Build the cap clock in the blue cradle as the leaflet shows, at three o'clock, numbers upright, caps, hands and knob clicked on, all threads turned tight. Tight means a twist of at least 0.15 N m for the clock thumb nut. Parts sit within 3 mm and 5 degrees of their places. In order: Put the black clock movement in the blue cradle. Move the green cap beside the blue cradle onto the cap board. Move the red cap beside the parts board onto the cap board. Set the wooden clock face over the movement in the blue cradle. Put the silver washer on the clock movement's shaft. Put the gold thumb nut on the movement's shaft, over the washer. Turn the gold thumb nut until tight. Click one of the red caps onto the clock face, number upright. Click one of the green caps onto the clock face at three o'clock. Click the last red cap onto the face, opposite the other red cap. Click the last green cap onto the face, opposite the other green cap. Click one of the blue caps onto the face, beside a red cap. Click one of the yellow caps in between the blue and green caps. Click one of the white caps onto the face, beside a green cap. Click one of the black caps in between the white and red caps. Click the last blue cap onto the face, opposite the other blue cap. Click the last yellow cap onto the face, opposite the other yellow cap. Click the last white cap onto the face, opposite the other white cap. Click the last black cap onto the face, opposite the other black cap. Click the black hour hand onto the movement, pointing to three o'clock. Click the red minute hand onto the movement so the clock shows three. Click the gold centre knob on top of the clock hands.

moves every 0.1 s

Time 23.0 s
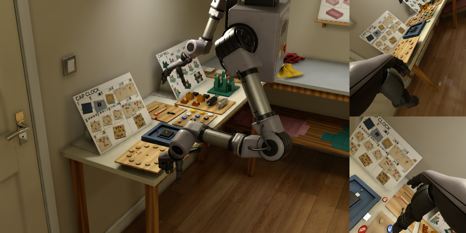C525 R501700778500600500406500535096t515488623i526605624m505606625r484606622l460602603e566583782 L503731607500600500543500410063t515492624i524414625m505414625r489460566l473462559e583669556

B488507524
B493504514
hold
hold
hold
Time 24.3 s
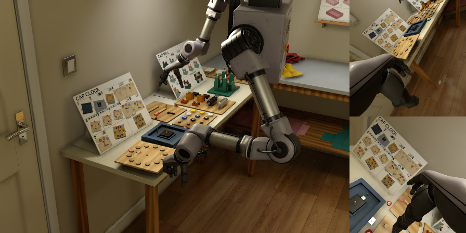C525 R498700773500600500405500531089t515488623i526605624m505578621r486587622l462593607e562583779 L506731602500600500546500411063t515492624i524414625m505414625r489460566l473462559e590669553

Rm500477460r502467452l509454453
Rr500492468
Rm500499493
Rr500500494l500500495
Rl500501496
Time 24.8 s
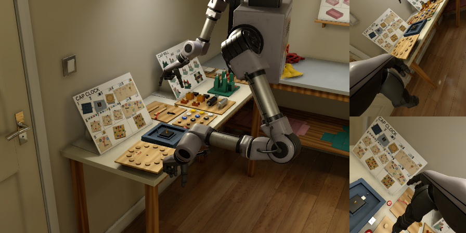C525 R498700773500600500405500531071t515488623i526604624m505544575r489540567l473537563e562583779 L506731602500600500546500411063t515492624i524414625m505414625r489460566l473462559e590669553

R501499501r500500499
R502498504501500501500
R503497507501501502500
R504496509501502503500
R506495512502502503500
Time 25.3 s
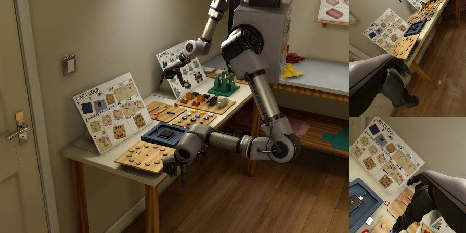C525 R499698775497600501406497533071t515488623i526604624m505544575r489540566l473538559e566584780 L506731602500600500546500411063t515492624i524414625m505414625r489460566l473462559e590669553

R508495515503502504500
R509494517503503505500
R511493519504504505500
R514493520504505506500
R516494520505505506500
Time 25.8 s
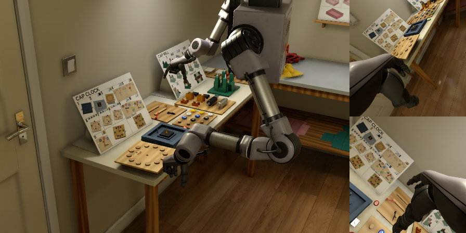C525 R504695785489599508408487538071t515488623i526604624m505544575r489540566l473538559e582588784 L506731602500600500546500411063t515492624i524414625m505414625r489460566l473462559e590669553

R518494521505506506500
R520495521505506506500
R522497520506507506500
R523498518506508506500
R524500516506509506500
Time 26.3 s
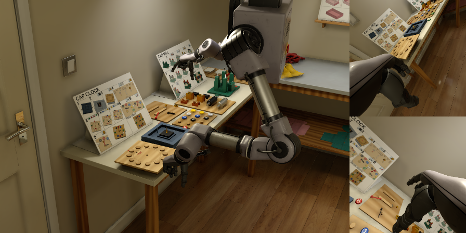C525 R514692796480596520416473547071t515488623i526604624m505544575r489540566l473538559e606600784 L506731602500600500546500411063t515492624i524414625m505414625r489460566l473462559e590669553

R526503514505510505500
R526505511505510504500
R526508508504510503500e542545477
R526511504504511502500e538548472
R525514499503511501500e533549468
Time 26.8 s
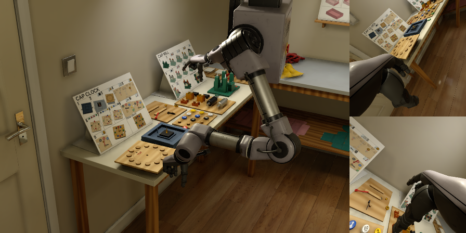C525 R526695802478593530426464558071t515488623i526604624m505544575r489540566l473538559e628622774 L506731602500600500546500411063t515492624i524414625m505414625r489460566l473462559e590669553

R524517495501511500500
R521519491500511500500
R518520486499511499500
R514521481498510498500
R510521478497509498500
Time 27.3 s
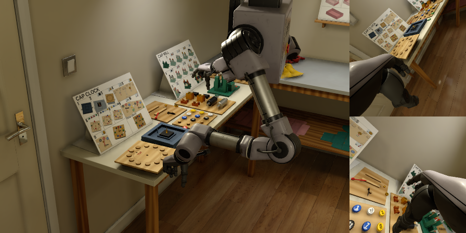C525 R539706796487593534440465572071t515488623i526604624m505544575r489540566l473538559e639648752 L506731602500600500546500411063t515492624i524414625m505414625r489460566l473462559e590669553

R506522474495508498500
R503521471494507497500
R500520469493506497500
R496518467493505497500
R494515467492504498500
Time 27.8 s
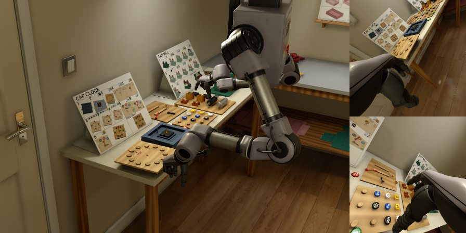C525 R540717780495597525448476582071t515488623i526604624m505544575r489540566l473538559e634670726 L506731602500600500546500411063t515492624i524414625m505414625r489460566l473462559e590669553

R491513467492503498500
R490511467492502498500
R488509467492501498500
R488507469492500499500
R489506473493499499500
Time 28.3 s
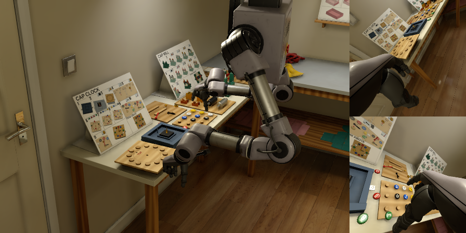C525 R535722762499599511450490586071t515488623i526604624m505544575r489540566l473538559e623680704 L506731602500600500546500411063t515492624i524414625m505414625r489460566l473462559e590669553

R489504475494499499500
R490502478495500499500
R491501481495500500500
R493501485496499500500
R494500489497499500500
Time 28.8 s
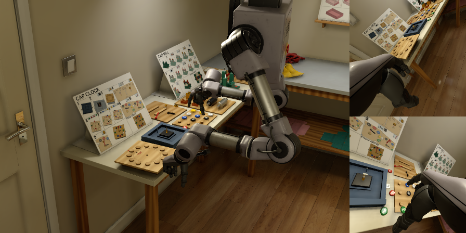C525 R530724751500600502450498586071t515488623i526604624m505544575r489540566l473538559e615683692 L506731602500600500546500411063t515492624i524414625m505414625r489460566l473462559e590669553

R496500493
R498500497499500500500
hold
hold
hold
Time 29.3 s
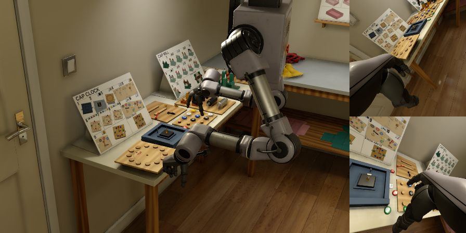C525 R529724749500600500449500586071t515488623i526604624m505544575r489540566l473538559e614683690 L506731602500600500546500411063t515492624i524414625m505414625r489460566l473462559e590669553

R501504500i500499501
R501521500t500503501i499492501
R500539500t500507501i499489501
R500549500t500510501i499487500
R500549500t500511500i499489495
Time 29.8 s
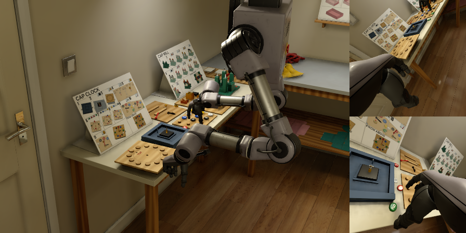C525 R529740749500600500449500586056t515496624i525591625m505544575r489540566l473538559e614683691 L506731602500600500546500411063t515492624i524414625m505414625r489460566l473462559e590669553

R501548500t500510498i499490491
R501547499t500511493i499490487
R500529500t500511489i499491489
R500510500t500510486i499491493
Rt500510490i500496497
